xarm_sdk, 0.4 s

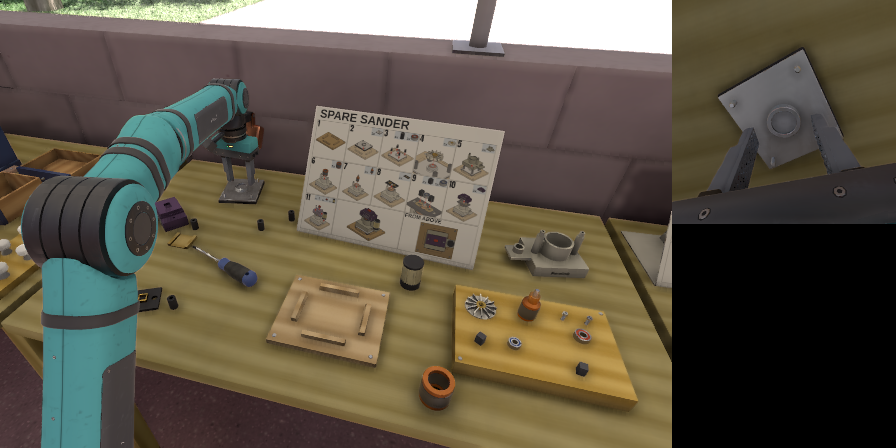R 884 299 886, -1 -1 -100, -10 100 0, 55. Camera 138 -316 1434, 73 32 -60, 41 -91 1
arm.set_servo_cartesian([884.2, 299.2, 886.4, -179.7, -0.3, -174.4])
arm.set_gripper_position(422)

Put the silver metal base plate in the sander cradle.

arm.set_servo_cartesian([883.8, 299.4, 866.1, -179.7, -0.3, -174.4])
